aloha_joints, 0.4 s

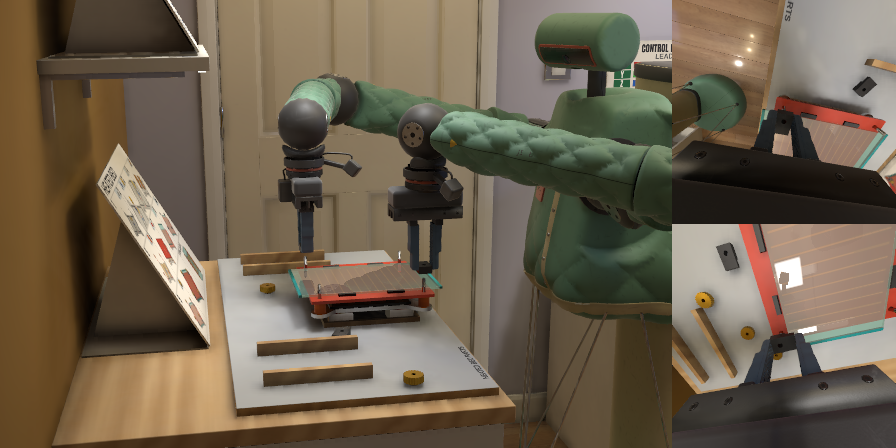R joints 105 -2 -93 79 -75 90 -101, 717 308 110, 0 0 -100, -2 100 0, 31. L joints -32 98 47 127 104 -97 -46, 544 470 112, 0 0 -100, 100 2 0, 21. Torso joints 486. Base. Camera 872 1803 501, -13 -96 -23, -99 14 -1
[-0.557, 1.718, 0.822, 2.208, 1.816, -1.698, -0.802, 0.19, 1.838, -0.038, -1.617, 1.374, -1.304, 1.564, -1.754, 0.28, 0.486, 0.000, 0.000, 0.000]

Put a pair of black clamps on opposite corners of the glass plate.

[-0.562, 1.715, 0.814, 2.214, 1.806, -1.689, -0.801, 0.00, 1.833, -0.039, -1.622, 1.374, -1.306, 1.560, -1.737, 0.00, 0.486, 0.000, 0.000, 0.000]
